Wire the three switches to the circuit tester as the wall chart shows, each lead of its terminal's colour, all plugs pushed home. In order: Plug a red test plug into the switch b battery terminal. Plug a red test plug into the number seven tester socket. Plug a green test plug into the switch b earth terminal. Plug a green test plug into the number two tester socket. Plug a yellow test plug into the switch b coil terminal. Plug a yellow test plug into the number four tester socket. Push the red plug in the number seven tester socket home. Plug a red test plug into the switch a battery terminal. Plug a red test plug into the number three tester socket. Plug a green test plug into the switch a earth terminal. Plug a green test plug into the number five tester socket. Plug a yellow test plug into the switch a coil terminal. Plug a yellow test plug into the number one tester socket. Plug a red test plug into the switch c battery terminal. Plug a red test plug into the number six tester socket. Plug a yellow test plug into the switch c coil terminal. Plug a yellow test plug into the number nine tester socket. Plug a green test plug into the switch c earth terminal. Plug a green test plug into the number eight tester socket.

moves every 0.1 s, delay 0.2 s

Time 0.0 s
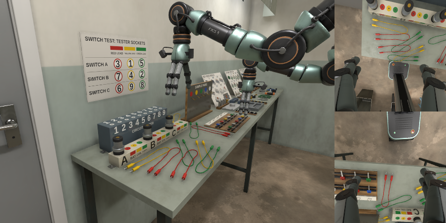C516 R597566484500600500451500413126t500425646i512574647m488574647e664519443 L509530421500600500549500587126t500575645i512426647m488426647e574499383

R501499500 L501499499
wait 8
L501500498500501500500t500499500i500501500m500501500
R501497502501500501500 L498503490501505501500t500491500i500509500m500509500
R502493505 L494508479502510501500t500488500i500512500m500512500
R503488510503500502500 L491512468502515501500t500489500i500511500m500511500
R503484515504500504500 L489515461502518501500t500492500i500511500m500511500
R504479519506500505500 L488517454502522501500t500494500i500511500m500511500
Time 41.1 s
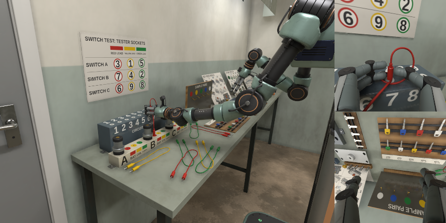C516 R615553571476589537445519418126t500425646i512574647m488574647e685550520 L474571509434500575575498566008t500513630i512488631m488487631e575543424

Li500505500m500499500
Li500505500m500499500
Li500505500
Lt500497499i500502499m500503499
Lt500492496i500504497m500507497
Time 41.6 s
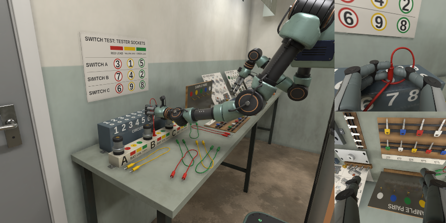C516 R615553571476589537445519418126t500425646i512574647m488574647e685550520 L474571509434500575575498566008t500515630i512494631m488487631e575543424

Lt500491496i500505496m500507497
Lt500493497i500505497
Lt500497499i500503499m500503499
L501501500
L501504500
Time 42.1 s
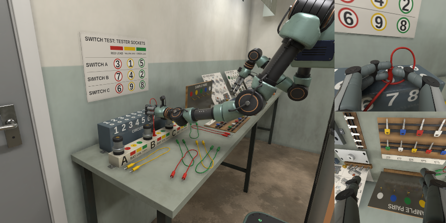C516 R615553571476589537445519418126t500425646i512574647m488574647e685550520 L474571509434500575575498566004t500512629i512493631m488489631e575543424

L501507500
L501514500
L500520500
L501523499m500504499
L502523498t500496498i500504498
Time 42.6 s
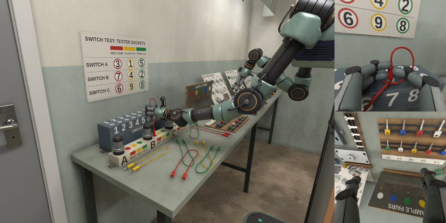C516 R616552570475589538445519418126t500425646i512574647m488574647e684549520 L474571509435497576576499565004t500512629i512493631m488489630e573542426

Li500505497m500505498
L501522499t500495498
L501515499i500506497m500506498
L501507499t500495497
L501503499
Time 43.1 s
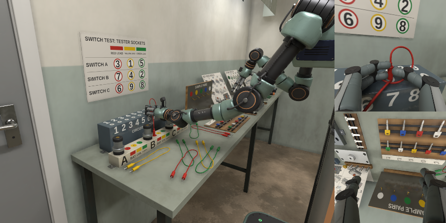C516 R616552570475589538445519418126t500425646i512574647m488574647e684550520 L474571509435497576576499565004t500512629i512493631m488489631e573542426

L501501499t500493497i500507496m500507497
hold
Lt500492496i500508496m500508496
L501501500
Lt500491495i500508495m500509496
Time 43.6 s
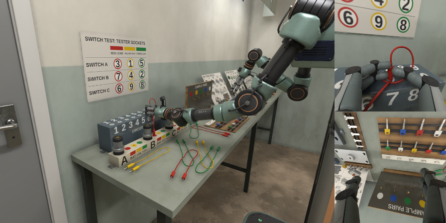C516 R615553571475589537445519418126t500425646i512574647m488574647e684550520 L474571509435500576576498565003t500512629i512493631m488489631e575543424

hold
Lt500494496i500504496m500506497
Lt500500499i500497499m500500499
Lt500504500i500492500m500496500
Lt500505501i500492500m500496500
Li500492501m500496500
Li500496500
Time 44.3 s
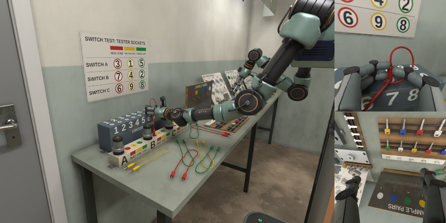C516 R615553571475589537445519418126t500425646i512574647m488574647e684550520 L474571509435499576576498565008t500514629i512489630m488487631e575543424

Li500499500m500497500
L501499498t500499500i500501500m500497501
L505498494t500499500m500497501
L509497489m500497501
L515495483
